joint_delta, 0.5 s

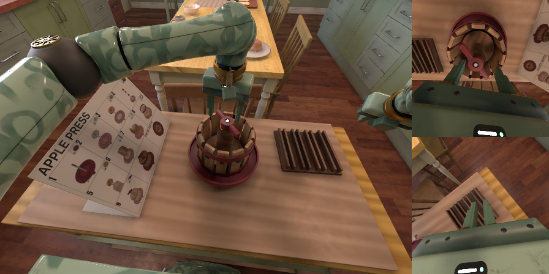R joints 98 70 -95 108 78 -82 94, 565 -420 234, 52 -23 -82, -42 -91 -1, 14. L joints 99 9 -85 80 127 -116 -82, 514 -2 260, 1 0 -100, 20 98 0, 67. Torso joints 288. Base. Head 7 52. Camera 161 8 596, 62 7 -78, 12 -99 0

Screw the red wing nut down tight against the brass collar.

L537680503697563480532500
